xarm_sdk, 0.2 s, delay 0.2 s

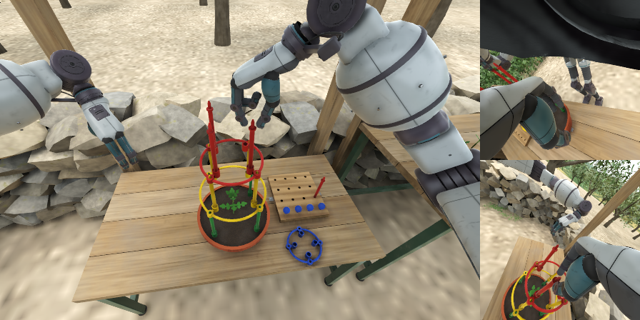R 533 -6 640, -1 0 -100, 20 98 0, 7, tips 21 38 153, 23 78 155, 9 54 89. L 546 393 483, -2 -1 -100, 60 80 -2, 56, tips 22 -19 153, 33 -96 154, 9 -96 154. Head 3 46. Camera 136 4 909, 70 4 -72, 5 -100 0
right.set_servo_cartesian([532.6, -5.6, 639.6, 180.0, -0.3, 168.7])
right.set_gripper_position(52)
right.move_thumb(21.4, 38.3, 153.2)
right.move_index(23.5, 77.8, 154.9)
right.move_middle(8.9, 54.2, 89.1)
left.set_servo_cartesian([546.0, 393.0, 483.0, -178.9, -0.4, 143.4])
left.set_gripper_position(402)
left.move_thumb(21.8, -19.4, 153.0)
left.move_index(33.4, -96.2, 154.5)
left.move_middle(8.9, -96.1, 154.3)
head.move(2.9, 45.9)

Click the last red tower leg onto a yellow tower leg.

right.set_servo_cartesian([541.8, -21.1, 685.0, 180.0, -0.4, 168.7])
right.set_gripper_position(53)
right.move_thumb(21.2, 37.9, 153.2)
right.move_index(23.9, 77.5, 155.1)
right.move_middle(8.9, 54.2, 92.0)
left.set_servo_cartesian([545.9, 393.0, 482.4, -178.8, -0.4, 143.4])
left.set_gripper_position(401)
left.move_thumb(21.8, -19.5, 153.0)
left.move_index(33.3, -96.1, 154.5)
left.move_middle(8.9, -96.5, 154.3)
